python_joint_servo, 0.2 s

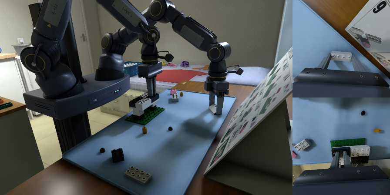R joints -34 47 1 101 -24 47 53, 402 32 98, 0 0 -100, 1 -100 0, 12. L joints -10 67 -12 57 -10 58 46, 630 150 24, 0 0 -100, 59 -81 0, 65. Torso joints 472. Base. Camera 801 -587 346, -53 77 -34, 83 55 -7
right.servo_j([-0.595, 0.823, 0.015, 1.757, -0.415, 0.814, 0.920])
right.gripper.move(0.012)
left.servo_j([-0.167, 1.174, -0.212, 0.999, -0.183, 1.012, 0.810])
left.gripper.move(0.065)
torso.move(0.472)
base.move(0.000, 0.000, 0.000)

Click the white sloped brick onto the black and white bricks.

right.servo_j([-0.596, 0.825, 0.014, 1.757, -0.417, 0.812, 0.922])
left.servo_j([-0.165, 1.175, -0.212, 1.000, -0.182, 1.011, 0.808])
left.gripper.move(0.025)
